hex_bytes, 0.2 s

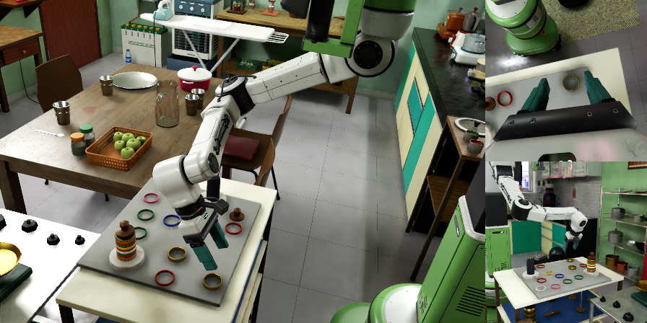R -3 710 740, 47 87 -14, -30 0 -95, 68. Base. Camera 817, 4 52 85, 100 -8 0

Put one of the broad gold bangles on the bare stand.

78B8268F080481B80046D800800800
